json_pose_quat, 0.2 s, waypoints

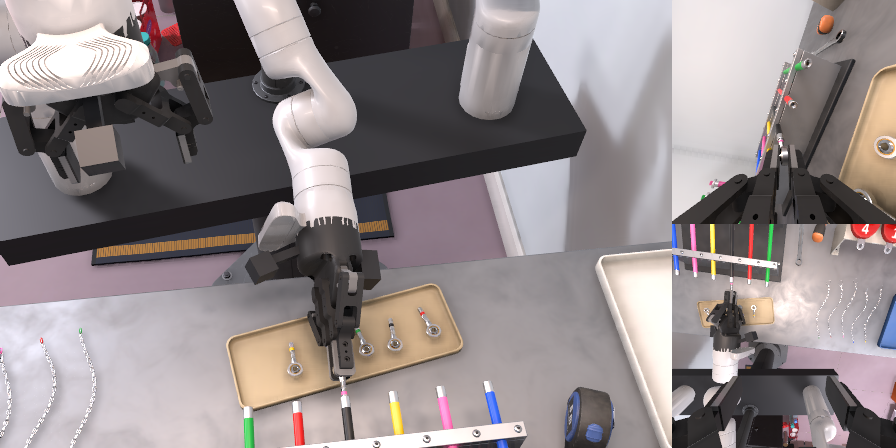R 421 -185 1155, 0 0 -100, 0 -100 0, 85. L 519 -30 897, 98 -13 -14, -17 -30 -94, 9. Camera 836 -104 1609, -56 13 -82, 23 97 -1
{"right": {"position": [0.421, -0.185, 1.155], "rotation": [0.000, -1.000, 0.000, 0.000], "gripper": 0.085}, "left": {"position": [0.519, -0.030, 0.897], "rotation": [0.349, -0.583, 0.480, -0.555], "gripper": 0.009}}

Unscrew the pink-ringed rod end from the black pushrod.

{"left": {"position": [0.519, -0.031, 0.897], "rotation": [0.271, -0.645, 0.394, -0.596]}}
